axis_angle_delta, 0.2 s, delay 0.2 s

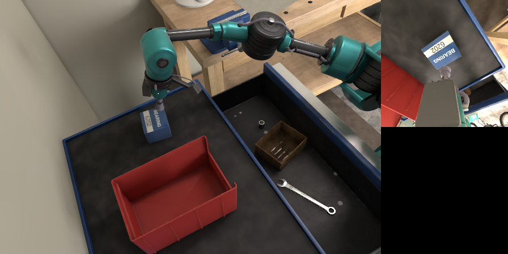R 600 -387 1052, 21 -8 -97, -50 -87 -4, 40. Camera 664 165 1656, -14 -59 -79, -89 42 -15

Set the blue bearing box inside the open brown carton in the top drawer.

position: 1.1 -0.4 -3.0; rotation: 0.02 -0.11 0.99 0.1; gripper: 0.0
